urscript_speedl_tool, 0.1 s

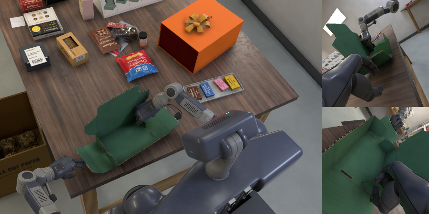R 56 1464 927, -21 96 20, -80 -5 -60, 0, tips 17 37 105, 19 51 107, 7 45 61, -10 43 56, -22 42 51. L -206 1458 659, 34 90 28, -68 44 -59, 29, tips 15 -26 123, 23 -70 125, 6 -70 124, -10 -40 66, -22 -39 59. Base. Camera 1496, 8 82 57, 100 -10 0

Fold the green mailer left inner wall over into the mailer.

speedl(in_tool([0.000, 0.000, 0.000, 0.00, 0.00, 0.00]), a=5) # right
rq_move(255) # right
set_thumb([0.000, 0.000, 0.000]) # right
set_index([0.000, 0.000, 0.000]) # right
set_middle([0.000, 0.000, 0.000]) # right
set_ring([0.000, 0.000, 0.000]) # right
set_little([0.000, 0.000, 0.000]) # right
speedl(in_tool([0.010, -0.162, -0.038, 0.14, 0.01, 0.02]), a=5) # left
rq_move(160) # left
set_thumb([0.000, 0.000, 0.000]) # left
set_index([0.000, 0.000, 0.000]) # left
set_middle([0.000, 0.000, 0.000]) # left
set_ring([0.000, 0.000, 0.000]) # left
set_little([0.000, 0.000, 0.000]) # left
set_base([0.000, 0.000, 0.00])
